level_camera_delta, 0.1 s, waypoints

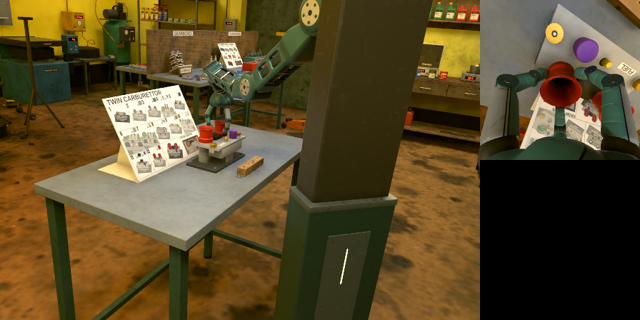R -49 421 1503, 0 100 0, -50 0 -87, 51, tips 0 -33 153, 31 18 152, -29 17 152. Base. Camera 545, 2 35 94, 100 -7 0

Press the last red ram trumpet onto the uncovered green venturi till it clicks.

R500479499500500500516t500491500i506504500m494504500 B500500500
